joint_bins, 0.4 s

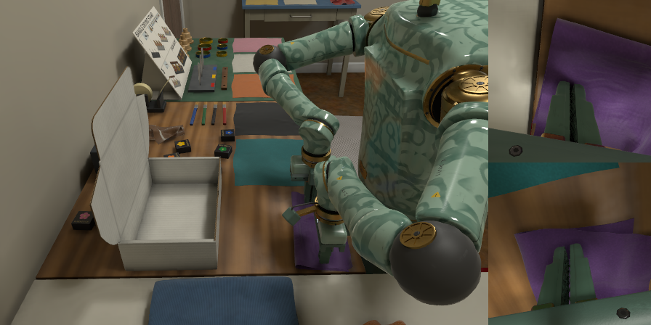R joints 87 3 -107 115 99 -96 56, 293 36 14, 1 0 -100, -100 2 -1, 4. L joints 87 61 -113 142 84 -90 111, 292 230 14, -1 0 -100, -4 -100 0, 3. Torso joints 266. Base. Camera 470 786 648, -1 -82 -57, -100 1 0

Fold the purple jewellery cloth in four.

128 128 128 128 128 128 128 16 128 137 128 127 128 131 117 15 128 128 128 128
